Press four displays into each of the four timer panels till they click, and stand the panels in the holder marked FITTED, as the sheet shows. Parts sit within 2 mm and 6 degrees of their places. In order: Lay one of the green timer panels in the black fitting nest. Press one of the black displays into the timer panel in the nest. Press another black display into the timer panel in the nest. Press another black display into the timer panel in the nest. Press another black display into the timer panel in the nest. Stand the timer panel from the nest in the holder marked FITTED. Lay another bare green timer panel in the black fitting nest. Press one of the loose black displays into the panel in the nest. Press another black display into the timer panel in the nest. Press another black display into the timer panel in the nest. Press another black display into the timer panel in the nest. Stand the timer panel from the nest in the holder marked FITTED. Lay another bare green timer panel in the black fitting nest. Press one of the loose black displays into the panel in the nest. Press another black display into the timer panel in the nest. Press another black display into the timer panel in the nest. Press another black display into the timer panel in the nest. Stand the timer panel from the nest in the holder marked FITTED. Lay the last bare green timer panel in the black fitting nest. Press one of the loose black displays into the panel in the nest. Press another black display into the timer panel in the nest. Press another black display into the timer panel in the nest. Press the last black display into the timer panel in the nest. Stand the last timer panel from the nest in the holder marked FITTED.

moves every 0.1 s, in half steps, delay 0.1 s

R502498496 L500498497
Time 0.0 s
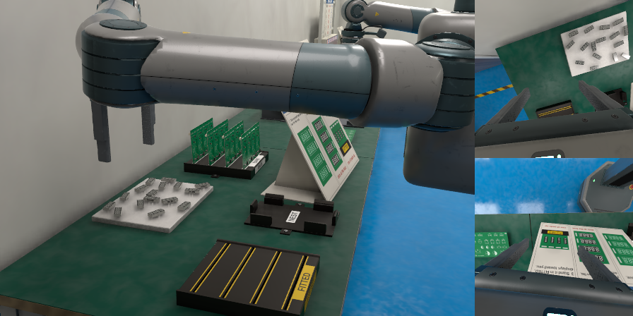C517 R588575634500600500453500412128e672520623 L444575493500600500547500588128e463520411

B496499500
B489498500
B484498500
B488498500
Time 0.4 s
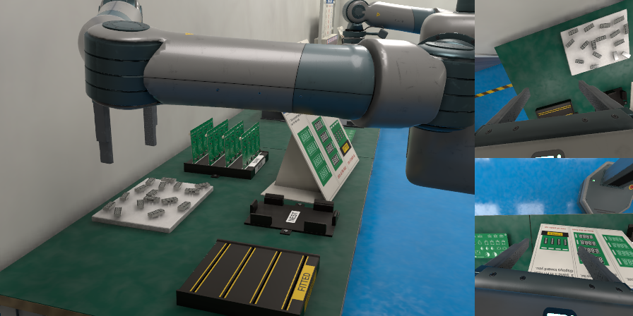C517 R593575632500600500453500412128e676519622 L448575491500600500547500588128e467520409

hold
hold
hold
R499498498
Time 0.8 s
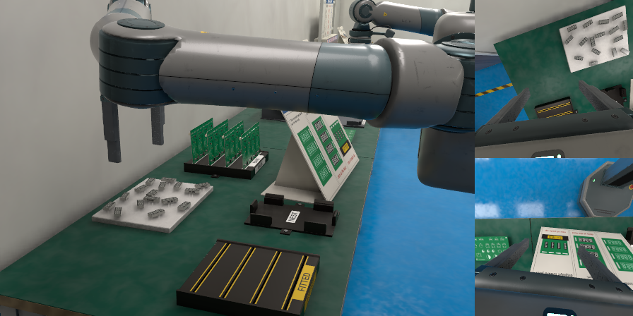C517 R593575632500600500453500412128e676521622 L448575492500600500547500588128e468520410

hold
hold
hold
hold
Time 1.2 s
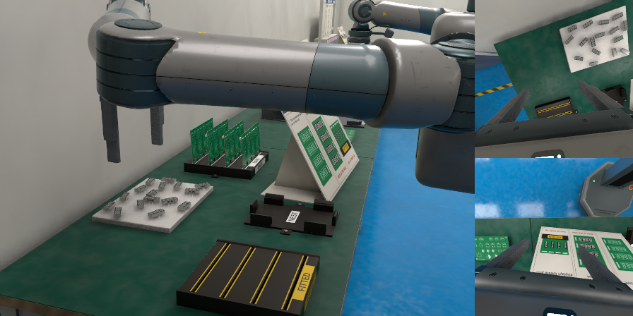C517 R593574632500600500453500412128e677520622 L449575491500600500547500588128e468520409

hold
hold
hold
R484484494500500500460 L516508516509498496500
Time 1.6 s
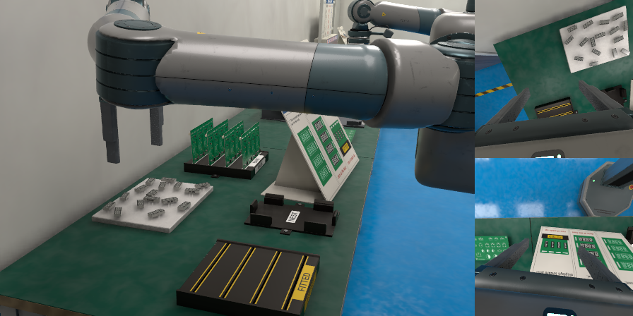C517 R593575632500600500453500412128e677520622 L449575491500600500547500588128e468520409

R463470492500500500460e421618537 L528518536516496491500
R450466491500500500460e400622539 L535526549520496491500
R448466492500500500460e407576531 L533526547520496491500
R450466491502500499460e422532525 L532522541520496491500
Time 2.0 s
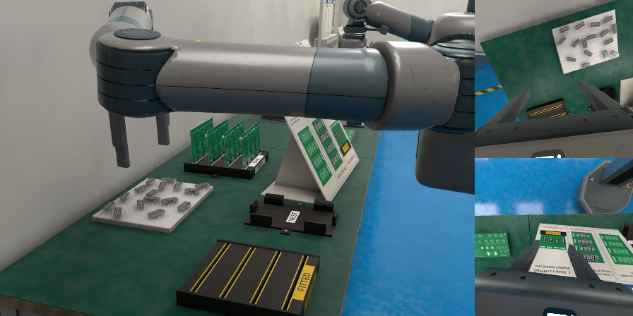C517 R585570632500600499453499412035e665535627 L454579500505599510544488589128e467524410

R454468491502500499482e433498520 L531520537519496492500
R457470491e448484517 L532518539519496492500
R458472493e452480515 L530518540519496492500
R449470494500506500500e444478515 L536524548522496489500
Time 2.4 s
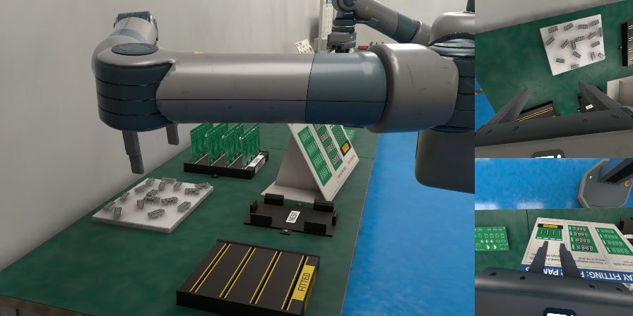C517 R579566631500600500453500412030e656534630 L458582505509598520542479588128e467528409

R434466493500516500500e427470517 L543528558525494487500
R419462493503526500500e414468517 L550532567531494485500
R405462494503538500500e400464514 L557538580536492485500e502538499
R382468495503554500500e379462509 L569546598545490483500e508584501
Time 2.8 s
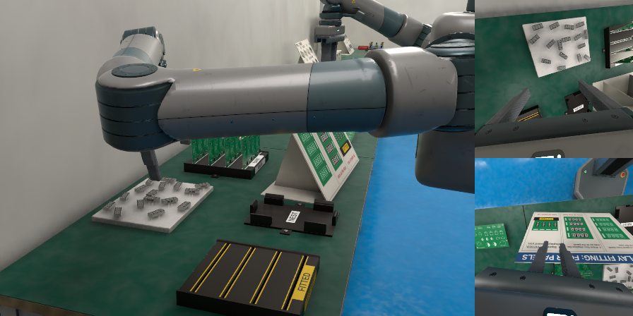C517 R567560630501600500442500418030e643529632 L466587516515592535537462585128e468535409

R364482498503570498500e369452505 L576550608549490480500e512604504
R353506503503580498500e366442497 L574546605548490481500
R355534509503586498500e375440490 L560538588543490484500
R367566516504588499500e390464487 L548526564534492489500
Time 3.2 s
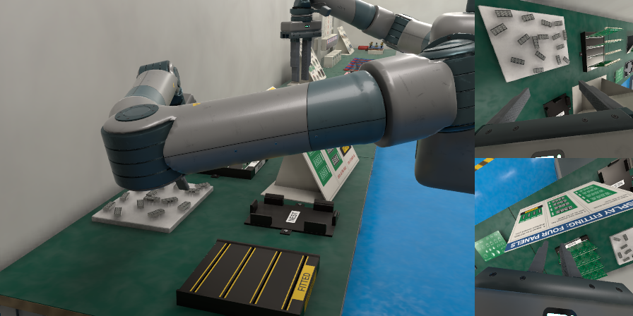C517 R543561631503600500414503450030e622520632 L477596534521579558527438574128e470551410

R380588521504588499500 L534518545524494493500
R390606524503586498500 L521510527
R400612524503582498500 L513506515508498497500
R416608520502574499500 L505502507504500499500
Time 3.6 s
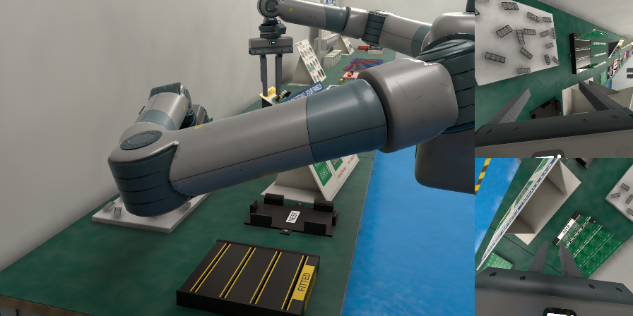C517 R524576635506600499400506497030e604521629 L481598540522571566523430568128e471557410

R436592513503562500500 L503500500
R460572506501546502500
R478552503501532502500
R491534501501520502500
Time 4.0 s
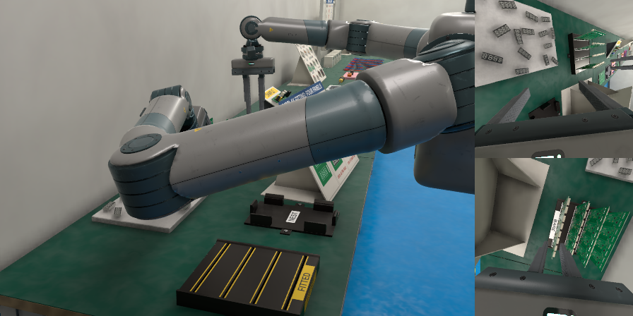C517 R515590637506600498404506529030e596527627 L482598540523571567523429567128e471558410

R497518500
R500508497
R500502497500502500500
hold
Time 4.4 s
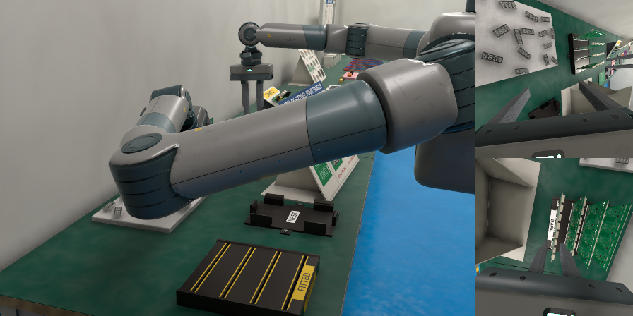C517 R514592637506600498405506532030e595528627 L482598540523571567523429567128e471558410

hold
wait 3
R504496495 L503496498
hold
L502496496
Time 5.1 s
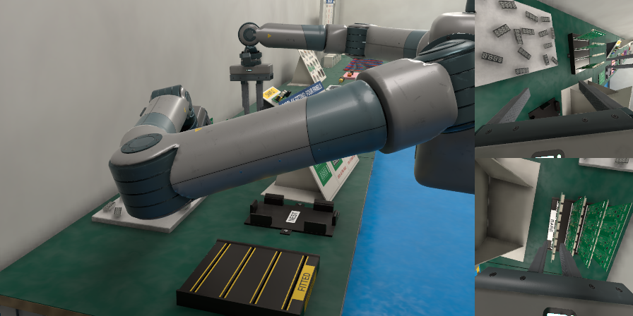C517 R515592637506600498405506532030e595528627 L482598540523571567523429567128e471557410

hold
hold
hold
R500512497
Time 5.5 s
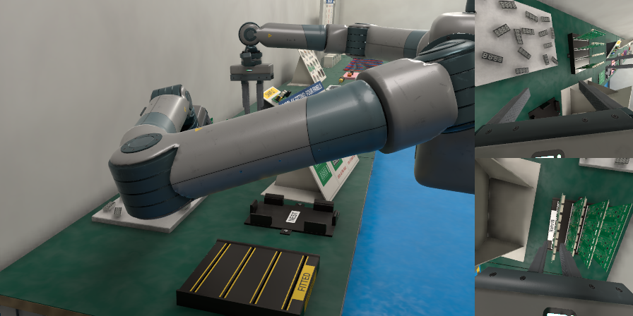C517 R515592637506600498405506532030e596528627 L482598540523571567523429567128e471557410

R499528498
R498540497
R498540497
R498532497
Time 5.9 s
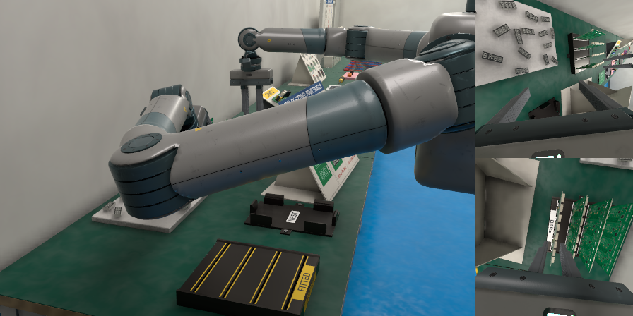C517 R514598637506600498405507532030e595531627 L482598540523571567523429567128e471557410

R500524497
R500512497
hold
hold
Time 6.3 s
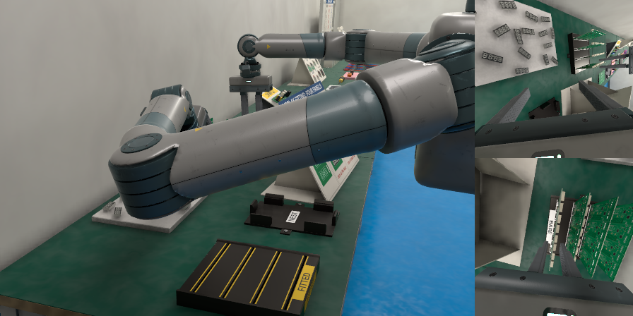C517 R514601637506600498405506532030e595532627 L482598540523571567523429567128e471557410

hold
R500498497500500500470
hold
hold
hold
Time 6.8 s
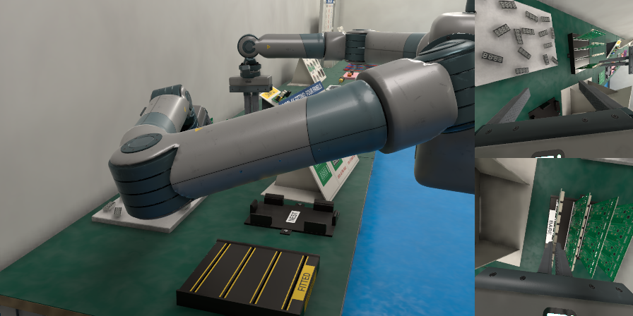C517 R514601637506600498405506532008e595532627 L482598540523571567523429567128e471557410

R502494499
R502484499
R500468497
R499450498
R495438493500502500500
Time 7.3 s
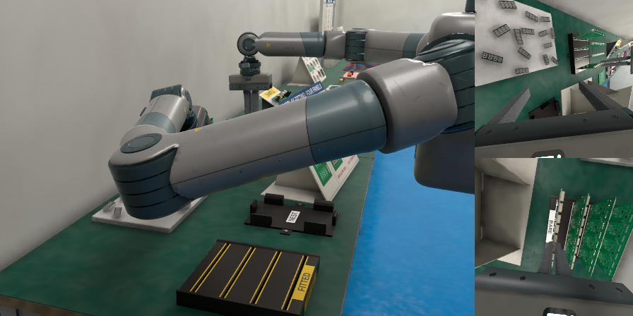C517 R514597637506600498405506532008e595531627 L482598540523571567523429567128e471557410

R488446472498516494500
R478460445495532486500
R465482412491550480500
R456498389485560476500e406502456 Le501504504
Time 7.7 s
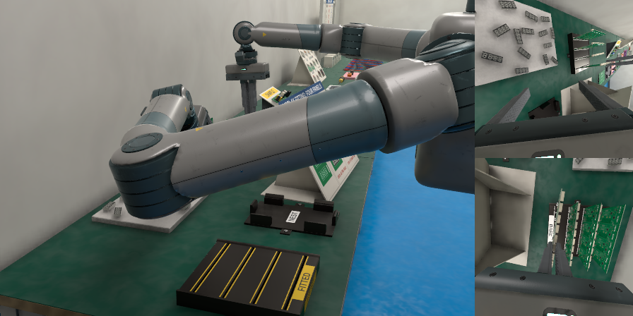C517 R509590627513599493414515549008e588528624 L482598540523571567523429567128e471557410

R450510374482568474500e405510452
R448512368478570476500 L503498498
R447514366477570477500
R449514365475570481500
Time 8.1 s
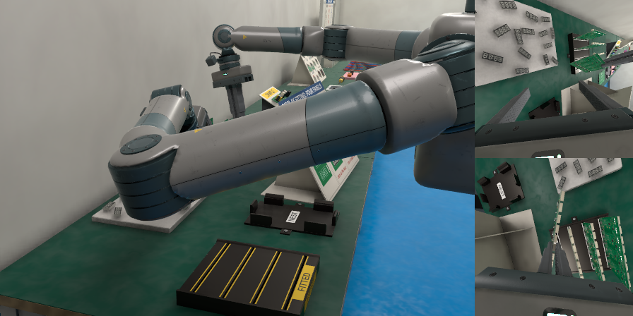C517 R502593609520595477439531573008e574530617 L482598540523571567523429567128e471558410

R453514364471570484500
R459514362469570488500
R470514360469570490500
R483514358468570493500 L501496502
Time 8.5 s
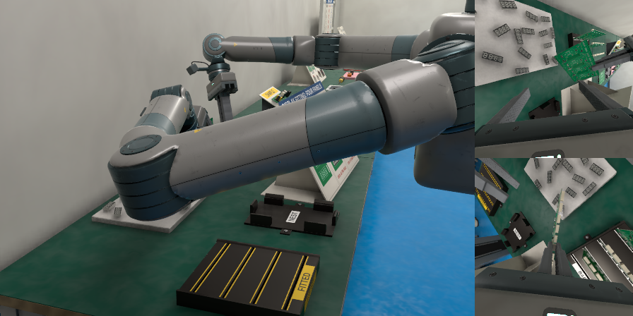C517 R494596583512587453479549585008e571537614 L482598540523571567523429567128e471558410

R501510360466572497500 L500490510
R517504365466570500500 L498484518
R523496381467564501500 L499482520
R521486397471554504500 L500486514
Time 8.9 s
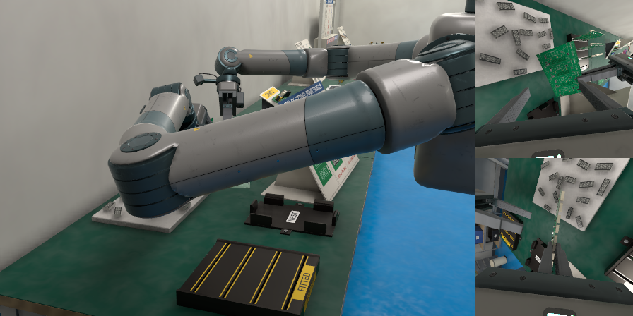C517 R495597564493579439508562578008e583545621 L481596542523571567523429567128e471557412

R512480423478540503500 L500492507
R502478444483528504500 L500496503
R499480467491518504500
R499486481495510503500
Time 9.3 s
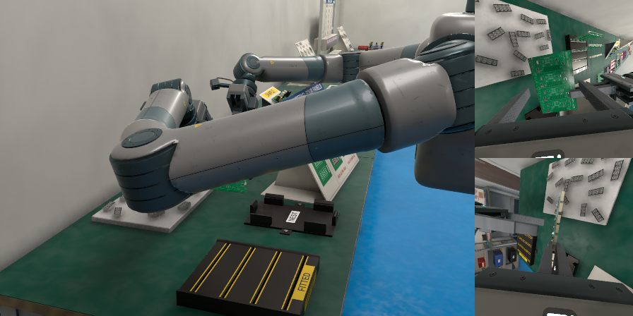C517 R496594553479571433522570568008e591548623 L481596543523571567523429567128e471557414

R500490490497506502500
hold
hold
hold
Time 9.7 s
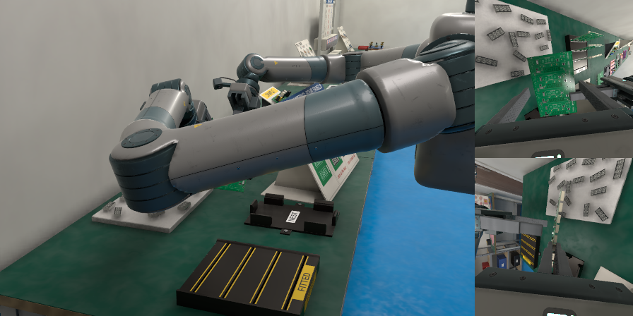C517 R496594552477571433523571567008e592548624 L481596543523571567523429567128e471557414

L505512511
L509524523500498500500
L513534532
L511534534
L511528526502498499500
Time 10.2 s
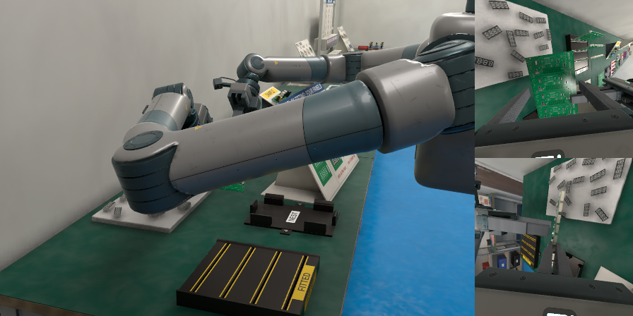C517 R496594552477571433523571567008e592548624 L483600548522571567522429567128e471559418

L508520519
hold
hold
L503500500
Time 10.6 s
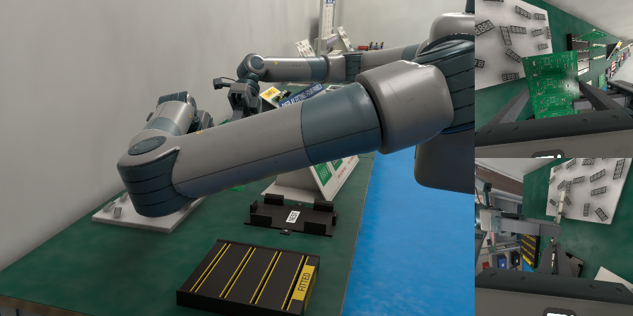C517 R496594552477571433523571567008e592548624 L483603551522570568521429567128e472561420

hold
hold
hold
L502498499500500500472
hold
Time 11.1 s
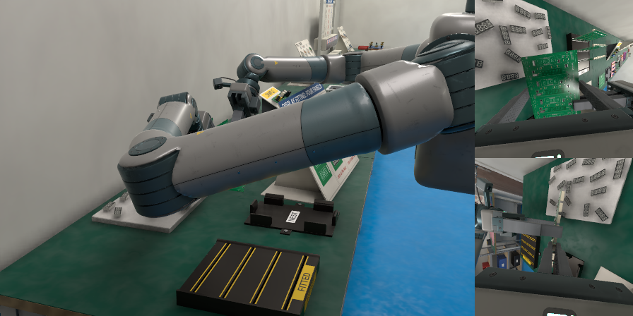C517 R496594552477571433523571567008e592548624 L483603551522570568521429567124e472561420

hold
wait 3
R502498499500500500522
hold
hold
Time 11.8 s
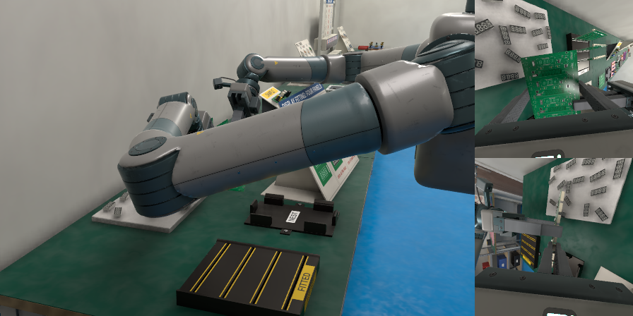C517 R496594552477571433523571567025e592548624 L484603551522570568521429567121e472561420

hold
R503490505
R509478516e506484505
R514458534 L508492487495500503500
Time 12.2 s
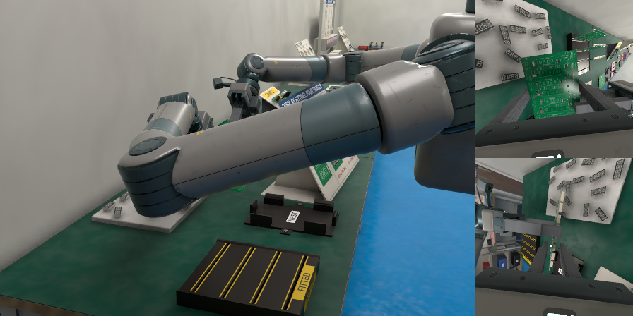C517 R496593553477570433523571567030e593548624 L483603551522570568521429567121e472561420

R520438552 L519484467486500505500
R525420566 L542476441474500508500
R530402577 L569470417462500512500
R532394580 L597478409453502516500
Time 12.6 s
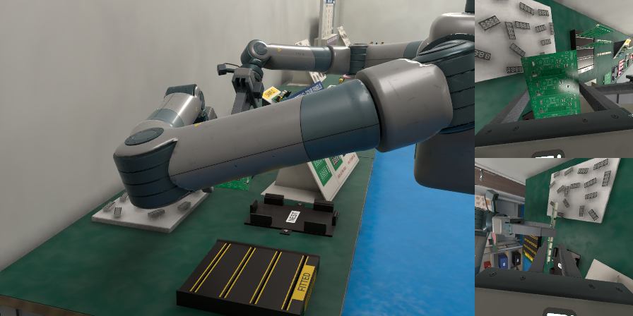C517 R500579565477571433523571567030e598541627 L491600541518581556525441577121e470555419

R532388583 L618494417447502518500e485420559
R532386583 L630518438444502518500
R532386583 L633540460442502519500
R529394575 L631558478442502519500
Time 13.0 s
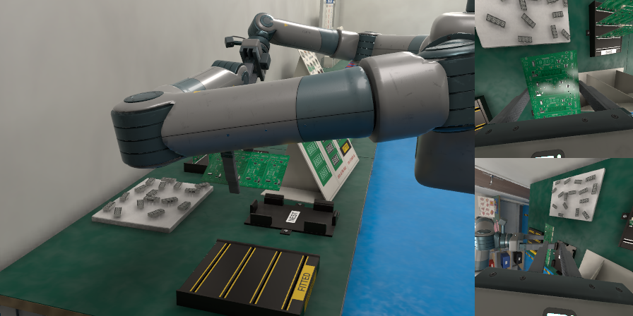C517 R504563578477570433523571567030e603533629 L509602532511594533529466589121e469544433

R525408566 L627572489443500520500
R520426549 L611580495454500518500
R514446534 L588582497468500513500
R508464519 L561578496480500507500
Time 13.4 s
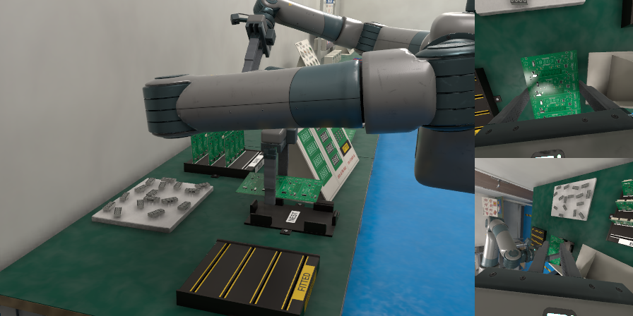C517 R508549588477570433523571567030e605527630 L528615532501600505532495595121e476544461

R505480507 L537568496
L519554499
L509538499
L504524499
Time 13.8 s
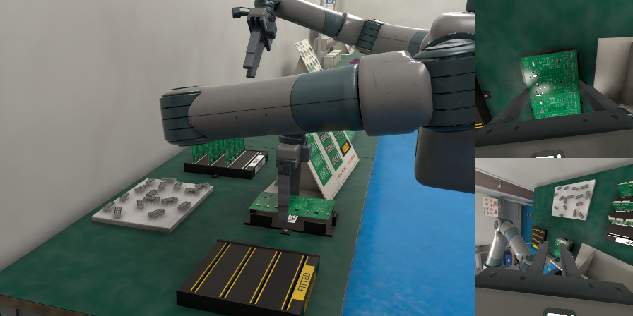C517 R508547589477570433523571567030e605526630 L533626531500600500531500595121e480550466

L503514498
L502508496
L503502493
L501502492
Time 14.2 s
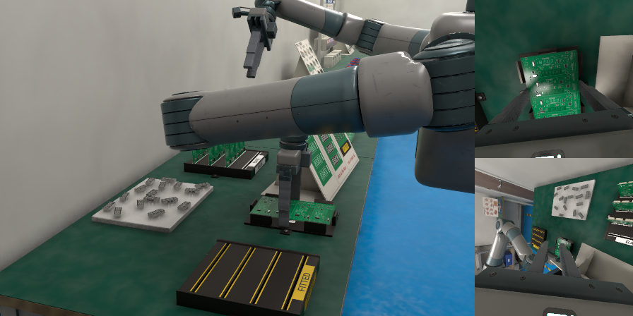C517 R509547589477570433523571567030e605526630 L533627531500600501531499595121e480552465

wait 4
R499498496
hold
hold
hold
L501502494500500500510
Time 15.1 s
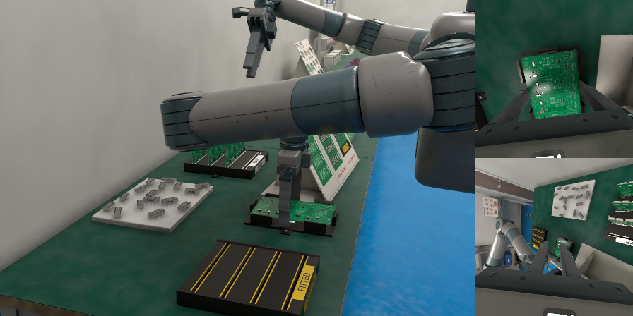C517 R508547589477570433523571567030e605526630 L533627531500600501531499595121e480552465

hold
hold
hold
L502494499
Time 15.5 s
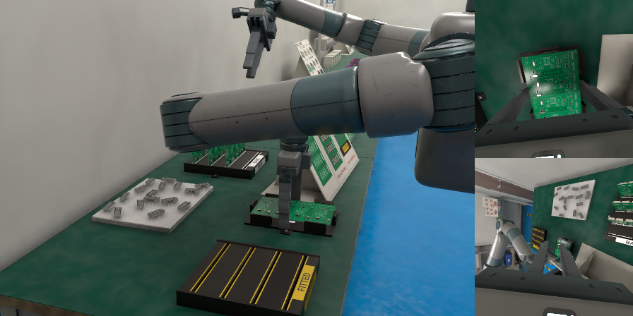C517 R508547589477570433523571567030e604526630 L533628531500600501531499595128e480552465

L502480499
L499462498
L489440498
L473428497
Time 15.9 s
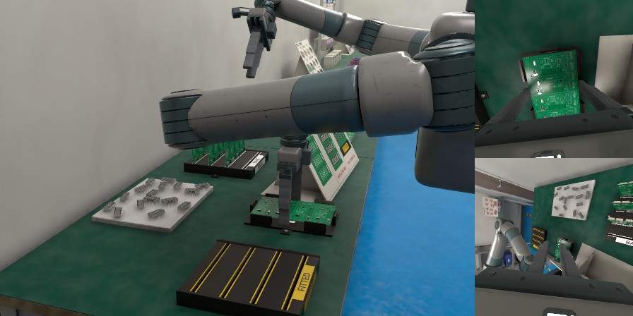C517 R508547589477570433523571567030e605526630 L533623531500600501531499595128e479549465

L437428498500492500500
L398440498500480500500
L368460500500466500500
L352478502498458501500
